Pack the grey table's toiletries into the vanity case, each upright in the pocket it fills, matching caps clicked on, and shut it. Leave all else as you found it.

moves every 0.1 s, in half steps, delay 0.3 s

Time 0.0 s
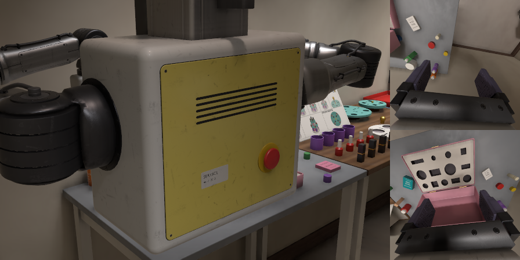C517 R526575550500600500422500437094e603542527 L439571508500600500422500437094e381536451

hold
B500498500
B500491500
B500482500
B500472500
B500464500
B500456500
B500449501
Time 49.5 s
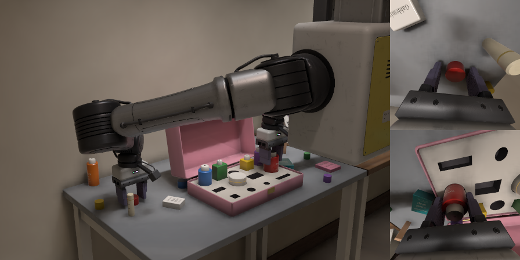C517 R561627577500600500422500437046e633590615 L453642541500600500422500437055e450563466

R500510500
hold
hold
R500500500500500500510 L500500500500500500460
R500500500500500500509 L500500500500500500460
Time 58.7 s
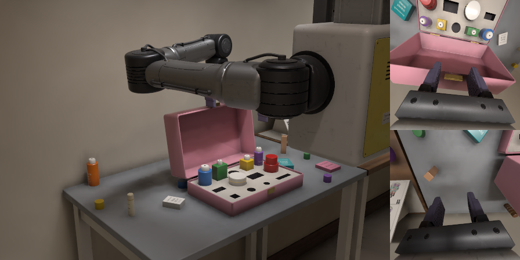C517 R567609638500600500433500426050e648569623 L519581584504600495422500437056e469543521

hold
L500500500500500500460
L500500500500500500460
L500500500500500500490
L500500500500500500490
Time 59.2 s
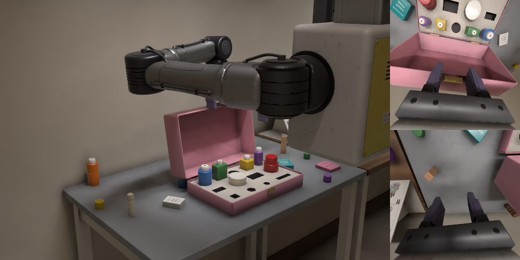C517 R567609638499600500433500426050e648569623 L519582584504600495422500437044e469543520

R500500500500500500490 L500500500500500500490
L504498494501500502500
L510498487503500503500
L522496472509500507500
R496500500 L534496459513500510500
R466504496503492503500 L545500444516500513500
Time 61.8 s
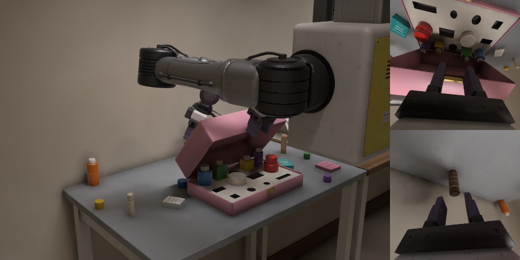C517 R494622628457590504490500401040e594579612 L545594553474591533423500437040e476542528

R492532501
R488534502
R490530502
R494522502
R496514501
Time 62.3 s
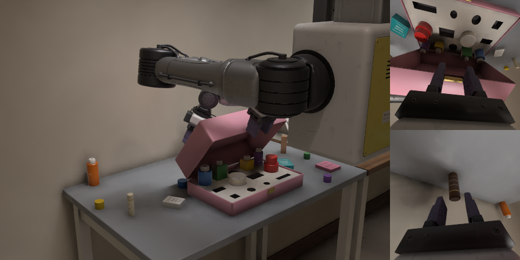C517 R492627628457590504490500401040e593580610 L545594553474591533423500437040e476542528

R498508501500500500476
hold
hold
hold
hold
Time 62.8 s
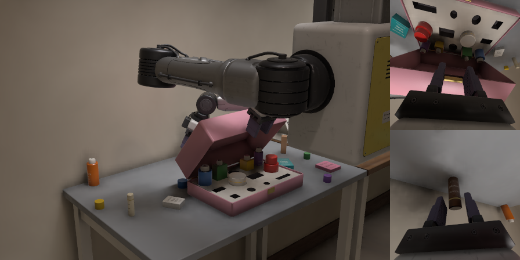C517 R491631628457590504490500401040e590582608 L545594553474591533423500437040e476542528

hold
R500498500
R504486500500500500492
R515472501
R545460504500504500500
R575456510500510500500e582490541
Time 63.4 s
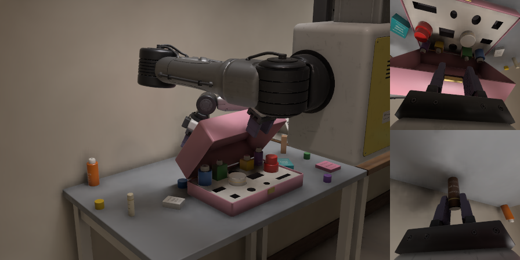C517 R491631628457590504490500401023e590582608 L545594553474591533423500437040e476542528

R605454515500514500500e610488546 L498496505497500499500
R620454516500518500500e623488541 L492490512495500498500
R629458519500520500500e628490532 L483480522492500495500
R632464520500522500500e629486523 L472472534488500492500
R635468521497522499500 L461464549484500487500
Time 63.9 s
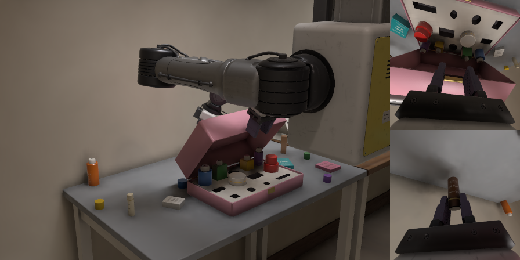C517 R505621630457590507484500401023e606580616 L544593553474591532423500437040e476541527

R635472521497524499500 L451462562482500486500
R635476521499522498500 L447468568478500483500
R632480520500520500500 L444474571478498481500
R619484519500518500500 L445484568478498483500
R598490516500514500500 L448490565481498484500
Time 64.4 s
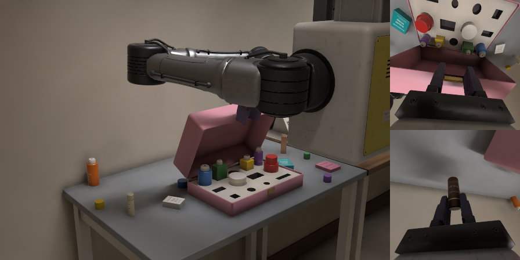C517 R538612635459590515465500406023e639576621 L537586562483596521422500437040e469538520

R557494508 L457498555482498486500
L465502543485498489500
L475504531491500493500
L485504521494500496500
L490504513
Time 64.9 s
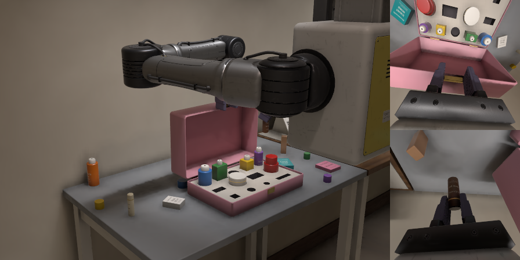C517 R565608639461590521453500412023e664569618 L524582578499600501422500437040e468539518

L495502508497500499500
R501500502500502500500 L497502503
hold
hold
hold
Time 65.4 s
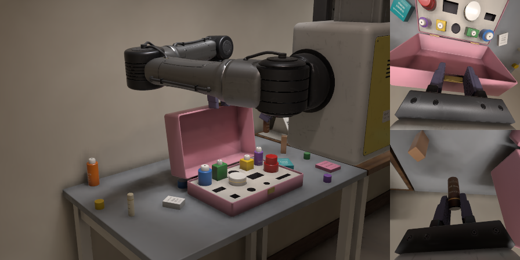C517 R565608639461590521453500412023e664569618 L519582584504600495422500437040e469540520

L500502500500500500512
hold
hold
hold
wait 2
R500498494 L500496500
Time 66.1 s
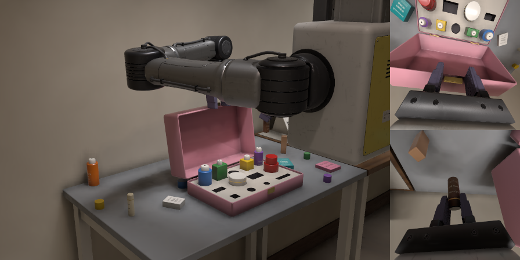C517 R565608639462590521452500412023e664569618 L519582584504600495422500437050e469541520

R495494470500502500500 L500484500
R490488440499504498500 L496472500
R485486416499508498500e481504505 L469470503503498503500
R481484407498510501500 L436476506506498504500
R479484401498510501500 L407486508507498506500e473484463
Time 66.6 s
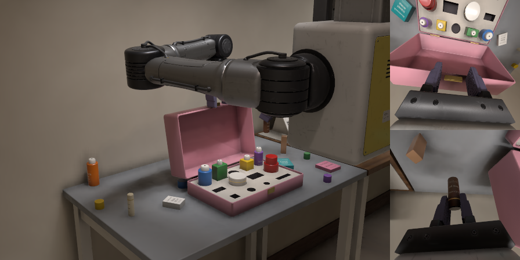C517 R565607635462590522451500413023e664570618 L519580584504600495422500437052e469540520

R477486395499510498500 L387498507509498507500
R474488394499512498500 L375512503510498509500
R470490396499512498500 L367522500510500509500
R469494398497514499500e409532499 L368534497510500509500
R467498397498514501500e398534492 L369540493510500509500
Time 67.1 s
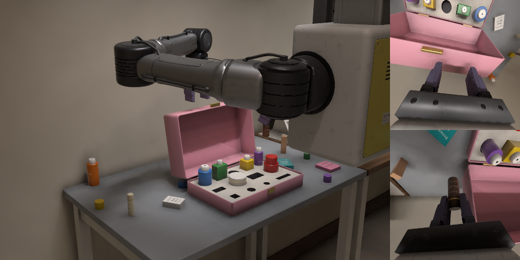C517 R560603610465590525444500417023e656574620 L499577585500600501423500436052e464537513

R465504398500514500500e392536488 L373546487510500509500
R465514398499514498500e384520489 L375554482509502507500
R465518398499514498500e379494493 L377560477508502505500
R467522399500512500500e379478491 L379564476508502505500
R470526400500512500500e378472485 L384566476507500506500
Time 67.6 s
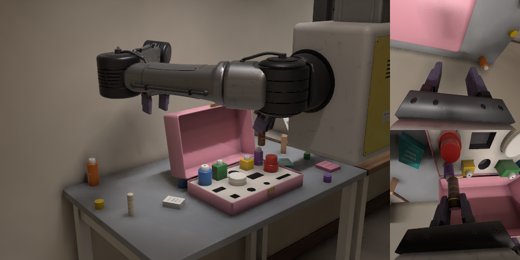C517 R551603584468591528434500425023e632583619 L465586583492599509423500436052e456541500

R471528402498512501500e378470474 L386568477505500507500
R472532406498510501500e379466463 L392568482504500505500
R474532409501508502500e385468458 L400568485505500502500
R477532419501508502500e397468454 L415560490505500502500
R482532432500506500500e414470456 L433554494
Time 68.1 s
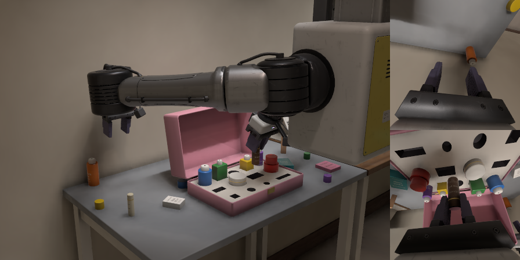C517 R543609558471590532426500433023e600578614 L435603577488598514422500437052e453549490

R491528461500504500500e449478473 L464542501
R498524488e479486491 L488528507
R503516501e494486500 L501516508
Re494484502 L502508506501500502500
hold
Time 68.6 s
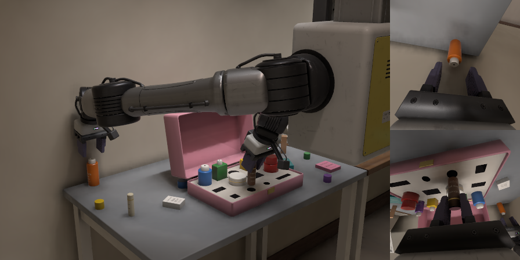C517 R539617541472590534422500437023e576571604 L417616575487598517422500437052e455556493

R497500499
hold
hold
R499504498 L498514501
R500512496 L496528500
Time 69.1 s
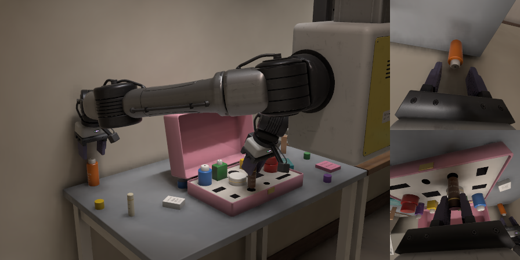C517 R539619542472590534422500437023e575568604 L417618575486598517422500437052e455558494

R500516496 L496542501
R501520497 L497546503
R500528500 L498542507
R499536498 L498532505
R499528498e504512499 L496518501
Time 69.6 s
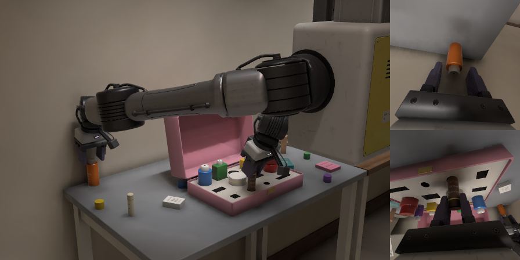C517 R539621541472590534422500437023e575570603 L416624576486598517422500437052e456560495

R499518498e502506499 L498508501
R499508498
L499502498
hold
hold
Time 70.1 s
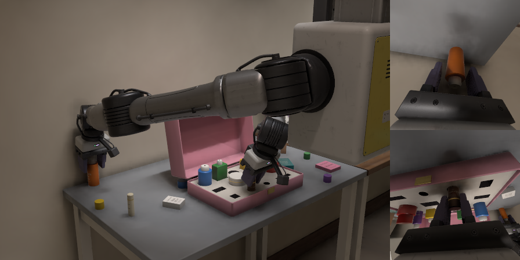C517 R539628541472590534422500437023e576573602 L416630577486598517422500437052e459564498

R501500497498500501510 L500500500500500500476
R501500497498500501508
hold
R500500500
hold
L500500500
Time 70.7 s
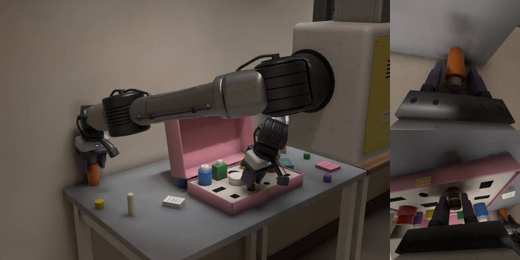C517 R539628541472590534422500437031e576573602 L416630577486598517422500437052e459564499

hold
hold
R500498500 L499498498
R500486500 L501486497
R501470502499500498500 L506470493
R504456511499500496500e504472516 L526456479
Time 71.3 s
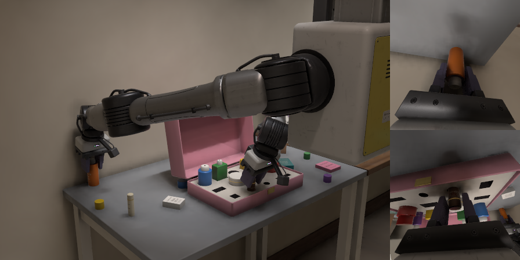C517 R539628541472590534422500437031e576573602 L416630577486598517422500437034e459564498

R509450524496500495500e517462528 L549446460e461462421
R524454546492500495500e547458550 L574442441e461458406
R540462570488500492500e582458567 L590440433e470460400
R555472592487500488500e616456578 L603442433e475466409
R566478603487500488500e638456573 L608444435
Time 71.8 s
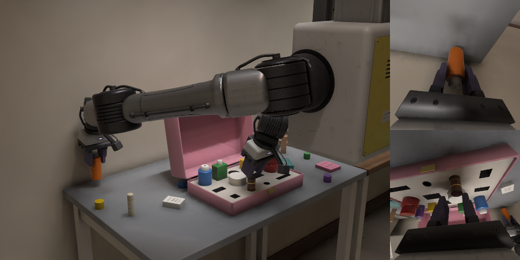C517 R540620543474591532422500437031e577568606 L421622572485597517422499437034e454559489

R571486607485500489500e657458564 L612448440
R577492610485502489509e669460548 L616450445
R580498608487502488500e669464531 L622454455
R584504607489500489500e666470513 L626456466
R585510604490500491500e658472497 L629464480499498498500
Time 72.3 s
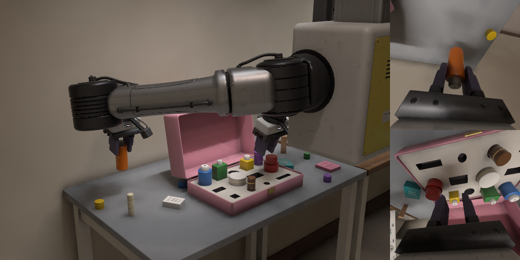C517 R554612566482596521423500437031e608557623 L446607556485597517422500437034e448551467

R587516604490500491500 L633468494
R588524601491500493500 L634474513
R588530599493500492500 L634480530
R584538594493500492500 L631490546e527500625
R576544591493500494500 L625500557499502498500
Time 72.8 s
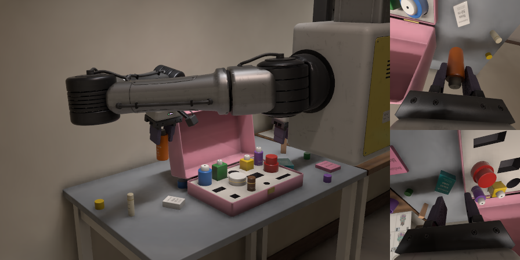C517 R575614593491599511422500437040e649549626 L478597548486597517423500436034e448547467

R568548583493500494500 L620512565
R560550573493500494500e534502483 L613524570
R549550560493500494500e516500492 L601546566
R535546546 L584564557
R518536525499500498500 L556582539
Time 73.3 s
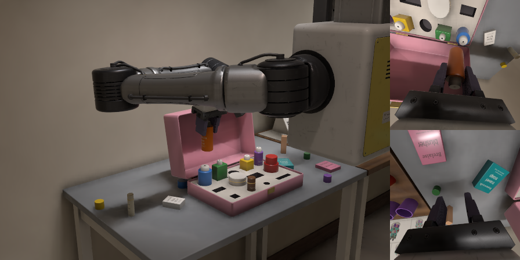C517 R596624617497600503422500437040e674549618 L511595560486598517423500437034e456549498

R507528506 L532588522
R499516498 L509568507
L501540502e504516500
R498500501 L498516501
R498500501 L498506501
